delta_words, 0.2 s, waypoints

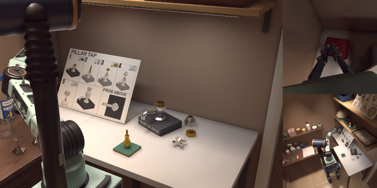R -470 600 1608, 7 79 61, 99 0 -11, 16. Base. Camera 689, 0 39 92, 100 0 0

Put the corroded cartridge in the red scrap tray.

R left 1 down 18 near 1 tipaway 0 close 16 B500500499
